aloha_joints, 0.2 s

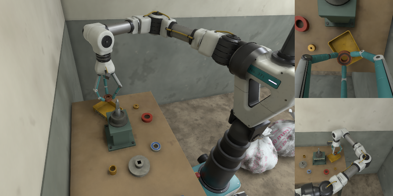R joints 104 68 -97 90 -87 92 -124, 538 -392 98, -1 0 -100, 82 -57 0, 39, tips 0 -24 198, 24 14 199, -22 13 199. Torso joints 291. Camera 665 282 648, -35 -69 -63, -91 41 6
[1.809, 1.187, -1.687, 1.565, -1.521, 1.602, -2.157, 0.22, 0.000, -0.024, 0.198, 0.024, 0.014, 0.199, -0.022, 0.013, 0.199, 0.291]

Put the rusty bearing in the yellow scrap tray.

[1.765, 1.193, -1.695, 1.575, -1.538, 1.550, -2.154, 0.14, 0.000, 0.011, 0.184, -0.023, -0.014, 0.175, 0.023, -0.014, 0.176, 0.292]
